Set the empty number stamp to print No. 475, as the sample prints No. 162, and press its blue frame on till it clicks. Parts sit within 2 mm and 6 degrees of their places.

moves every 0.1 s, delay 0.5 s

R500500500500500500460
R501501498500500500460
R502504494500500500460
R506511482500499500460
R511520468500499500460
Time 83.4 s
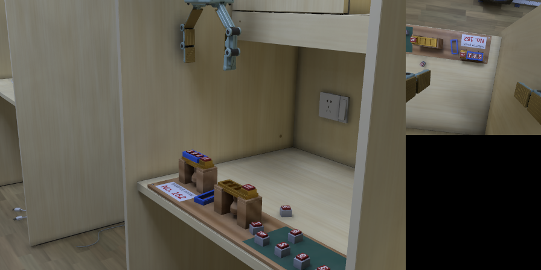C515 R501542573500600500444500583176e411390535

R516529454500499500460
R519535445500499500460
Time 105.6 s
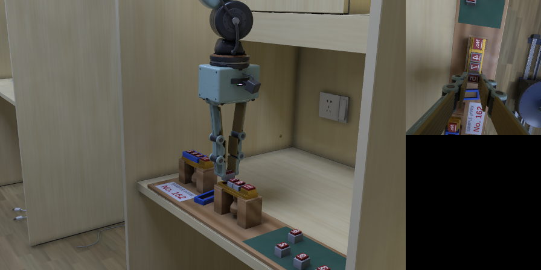C515 R512595522499600500417499444025e443415513

R500502500
R500503500
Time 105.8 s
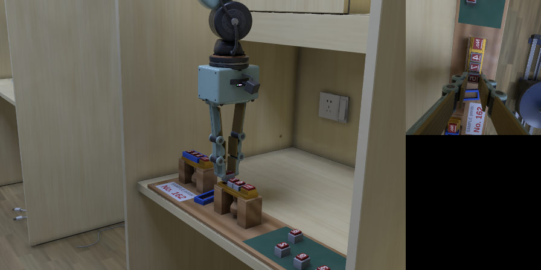C515 R512595522500600500417500444025e443415513

R501505500
R500505500
R500506500
R500506500
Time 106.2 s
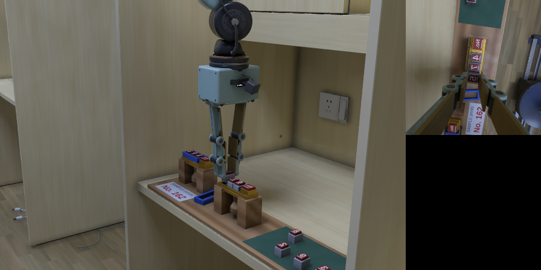C515 R512595522500600500417500444025e443415513

hold
hold
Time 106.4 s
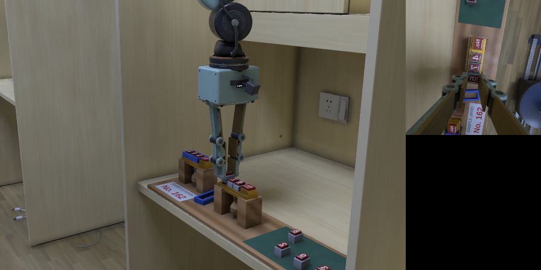C515 R512596522500600500417500444025e443416513

hold
R500501500500500500510
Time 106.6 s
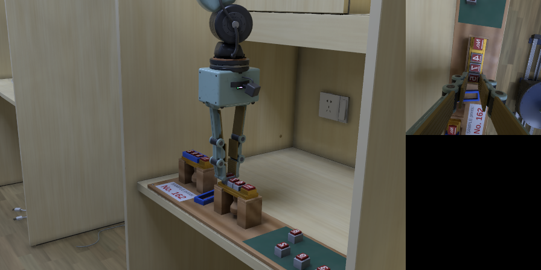C515 R512597522500600500417500444025e444416513

R500500500500500500509
hold
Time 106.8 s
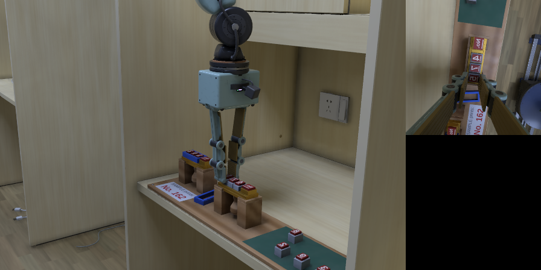C515 R512598522500600500417500444025e444417513

hold
R500499500500500500519
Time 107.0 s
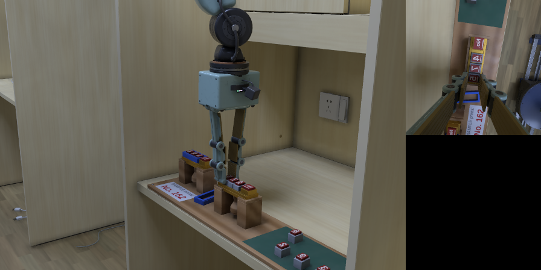C515 R512598522500600500417500444025e444417513

R500493501
R499486501500502500500
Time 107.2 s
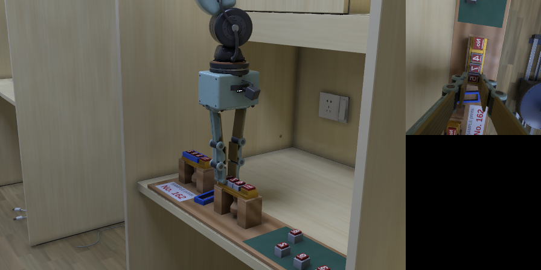C515 R512598522500600500417500444027e444417513

R496477505500511500500
R493473509500522500500
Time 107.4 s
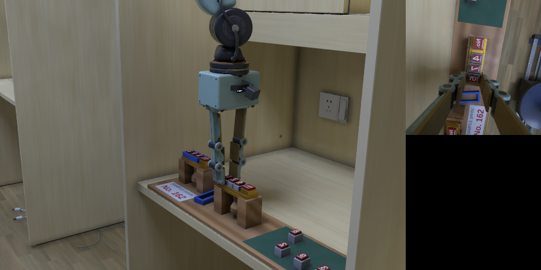C515 R512598522500600500417500444034e444417513

R491479513500531500500
R488492514500537500500
